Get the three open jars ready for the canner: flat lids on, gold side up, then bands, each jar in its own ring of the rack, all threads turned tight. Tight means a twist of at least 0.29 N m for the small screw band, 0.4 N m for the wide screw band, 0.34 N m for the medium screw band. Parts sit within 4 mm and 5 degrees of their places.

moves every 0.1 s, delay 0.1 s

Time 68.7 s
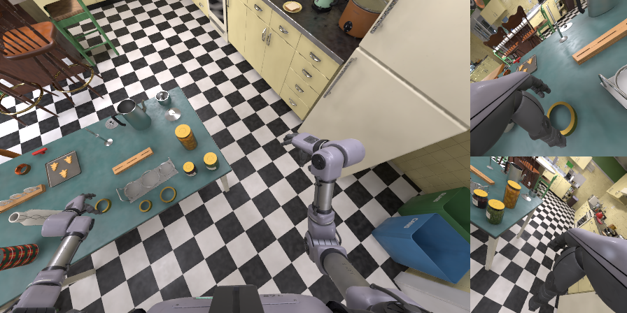C568 R562649314500600500447500585096t515488623i526605624m505606625r484606622l460602603e574647229 L325705265500600500567500426088t514504625i525402626m505402626r489460566l473462560e381617188

L500501500
hold
L500502500m500501500
L501513499t501499500i500499500
L501525497t501494501i500501500m500503500r500500499l500500499
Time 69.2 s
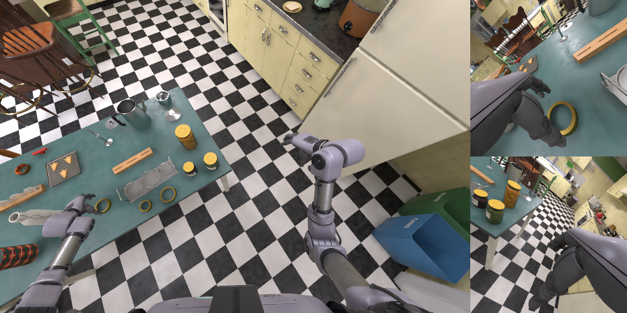C568 R562649314500600500447500585096t515488623i526605624m505606625r484606622l460602603e574647229 L325706265500600500567500426088t514504625i525402626m505402626r489460566l473462560e382618188

L502527498t500499500m500501500r500500501l500501500
L501521500t500498500i500501500m500501500r500499500l500500499
L500511500t500503499i500499499m500499499r500500501l500500501
L500504500i500500499m500499500
hold
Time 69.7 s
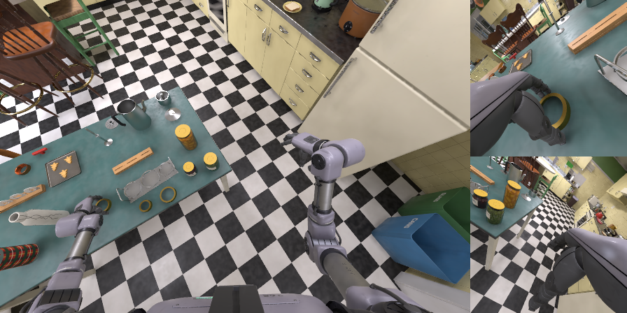C568 R562649314500600500447500585096t515488623i526605624m505606625r484606622l460602603e574647229 L325716264500600500567500426084t515502625i525402626m505404625r489460566l473463559e388626194

hold
hold
Rr500499500
Rr502480500l502492504
Rr504448487l508464505
Rr505439457l512440485
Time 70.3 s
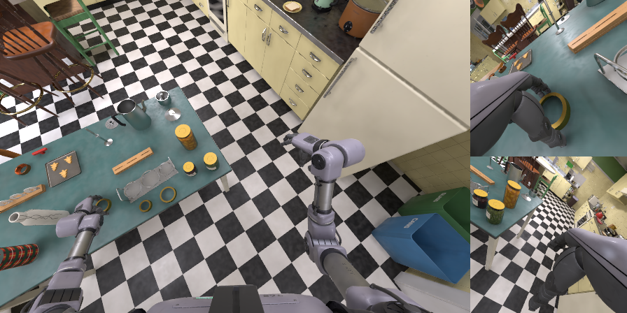C568 R562649314500600500447500585096t515488623i526605624m505606625r485592622l462596606e574647229 L325716264500600500567500426086t515504624i525403625m505403625r489460567l473463560e388626194

Rr502461448l510448457
Rr500487464l504475456
Rr500499485
Rr500500495l500501491
R499501500t500501501i500499501m500498500l500501496 Lt500497500i500503500m500501500
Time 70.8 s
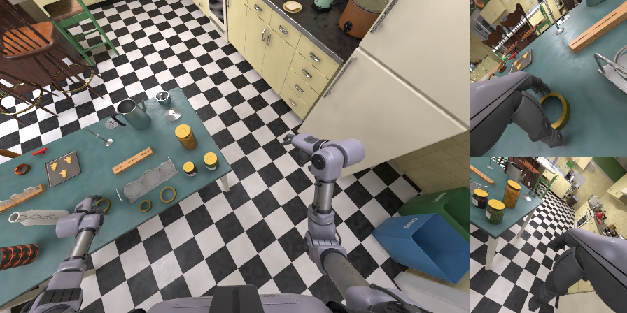C568 R562649314500600500447500585096t515488623i526605624m505606625r489540568l473537563e574647229 L325716264500600500567500426086t515504624i525403625m505403625r489460567l473463560e388626194

R496503501499500502500t500503501m500499500l500501497 Lt500494500i499507500m500505500
R492506503498501504500t500511503i500493502m500493501r500500498l500500498 Lt500491500i499509500m500508500
R488509505498501506500t500501500i500499500m500498500r500500499l500500499 Lt500494500m500510500
R483512506498501508500 L500499500t500494500i499506500m500505500
R480515506497501510500t500496499 L500494500500500499500t500499500i500501500m500505500
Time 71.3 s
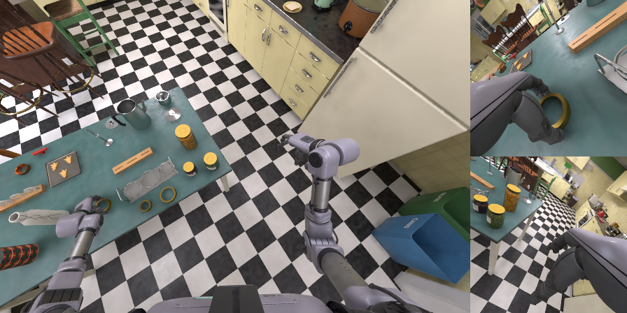C568 R558652315493600497448499585091t515494625i525598627m505602626r489540565l473537559e572647230 L325716264499600500567500426070t515496624i524411625m505412625r489460567l473463560e388626194

R477517507496501512500 L500487501499502499500t500491500i500504500m500503499r500500499l500500499
R476518508496501513500l500500501 L504473505499507500500t501482500i499508500m500506499r500500497l500500497
R475519509496501514500 L512462510500513500500t501475498i499512500m500509498
R475519508496501515500 L525456520500518500500t501477499m500510499r500500497l500500497
R475519508495501514500 L537458529499520500500t501477498i499514500m500512499r500500497l500500498
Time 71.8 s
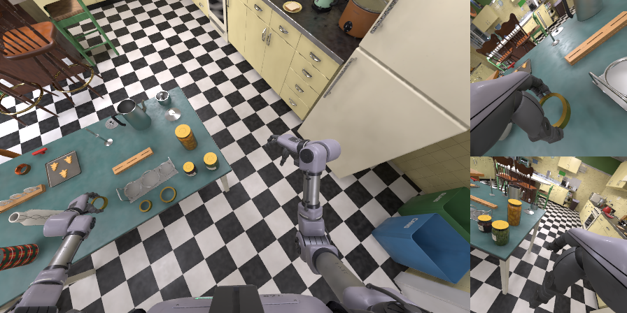C568 R544661319471595490450494586095t515491624i525598627m505603625r489540566l473537560e567648229 L328704267499600499557500418067t515494624i524412625m505412625r489460564l473463557e381617188

R476519508495501514500 L548463535499521500500t502477498r500500497l500500498
R475519508495501514500 L552468536499522500500r500500497l500500498
R476519507495501514500 L555474534499522499500
R475519507494501514500 L558476534499521499500r500499497l500499498
R475518507494502513500 L559480532499520499500
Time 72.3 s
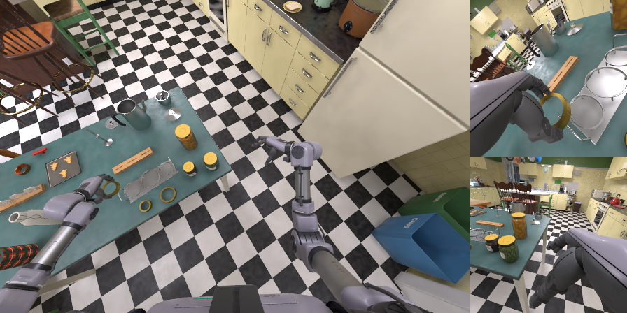C568 R530670322448583482453490588095t515491624i525598627m505603625r489540566l473537560e563648231 L353687285498600498522498403066t514494624i524413625m505413625r489460559l473463554e374606188

R475518507494503513500 L561482530499520499500
R474519506494503513500 L562484528499521499500r500499498l500499498
R473519505494502513500 L564485527500521499500
R474518505494502512500 L563488525500520499500
R473518504494503512500 L565490524500520499500
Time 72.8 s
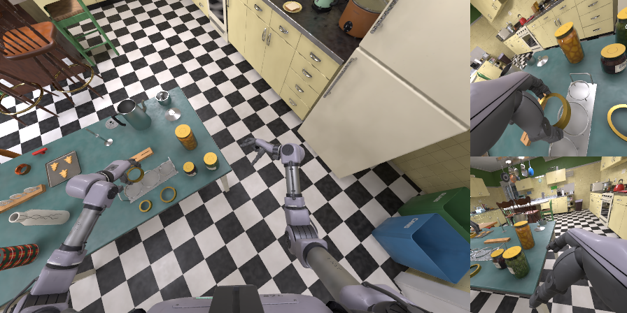C568 R516679325430566475459490591095t515491624i525598627m505603625r489540566l473537560e558647234 L385678299498600497486497401066t514494624i524413625m505413625r488458556l472461551e383621195

R472518504494504511500 L566491522500520499500t503476498r500499500l500499499
R472517504493504511500 L567493521500520499500
R472517503493503511500 L565496519500520499500
R473517502494504510500 L567498519500520498500
R474515501494504509500 L566501518499519499500
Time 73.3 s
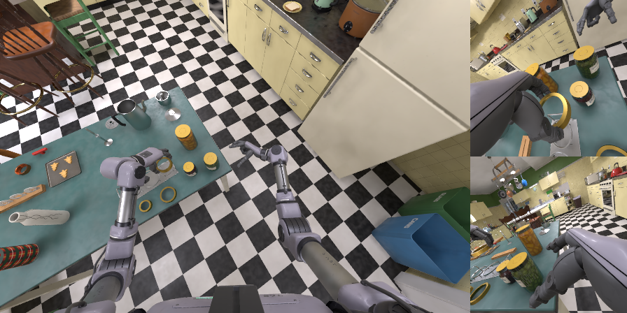C568 R501688327416547472466494594095t515491624i525598627m505603625r489540566l473537560e552645240 L420675311498600498452498412067t515494624i524412625m505413625r488457556l472460550e411643211

R474515500494504508500 L566503517500518499500
R477512502495503507500 L567505517500518498500
R480511500496503506500 L565507516500518498500
R484509500497503505500 L561509515501517499500
R488507499498502503500 L552511512501514499500
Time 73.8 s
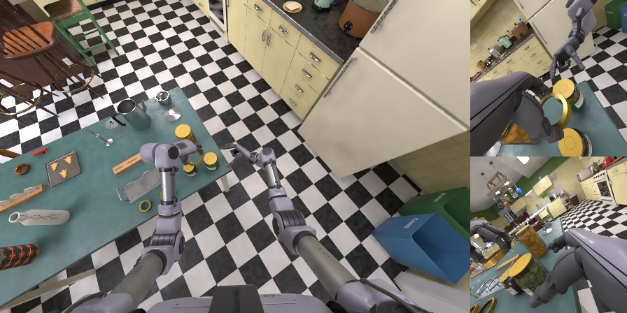C568 R488694327409533474472499596095t515491624i525598627m505603625r489540566l473537560e547642245 L454677320500600499426499433067t515494624i524412625m505413625r488457556l472460550e446647229

R489505499498501502500 L539512508501511499500
R492504500499501502500 L525510506501508499500
L510506503500504500500
R499501499 L503502501
R500500500
